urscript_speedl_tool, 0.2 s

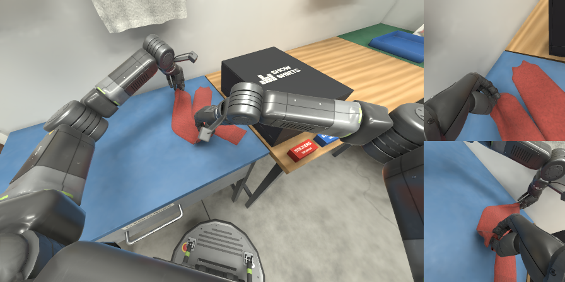R -32 389 307, -5 100 5, -72 -7 69, 0, tips 16 48 120, 19 61 126, 4 59 125, -13 54 122, -27 56 109. L -155 390 575, 0 100 -3, 2 -3 -100, 0, tips 15 -52 119, 23 -55 125, 3 -55 125, -12 -51 122, -27 -53 109. Base. Head 12 46. Camera 606, -2 82 58, 100 3 0

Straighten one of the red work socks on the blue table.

speedl(in_tool([-0.007, -0.004, -0.034, 0.01, -0.01, 0.10]), a=5) # right
rq_move(255) # right
set_thumb([0.000, 0.000, 0.000]) # right
set_index([0.000, 0.000, 0.000]) # right
set_middle([0.000, 0.000, 0.000]) # right
set_ring([0.000, 0.000, 0.000]) # right
set_little([0.000, 0.000, 0.000]) # right
speedl(in_tool([0.004, -0.035, -0.038, -0.02, 0.00, 0.07]), a=5) # left
rq_move(255) # left
set_thumb([0.000, 0.000, 0.000]) # left
set_index([0.000, 0.000, 0.000]) # left
set_middle([0.000, 0.000, 0.000]) # left
set_ring([0.000, 0.000, 0.000]) # left
set_little([0.000, 0.000, 0.000]) # left
set_base([0.000, 0.000, 0.00])
set_head([0.00, 0.00])
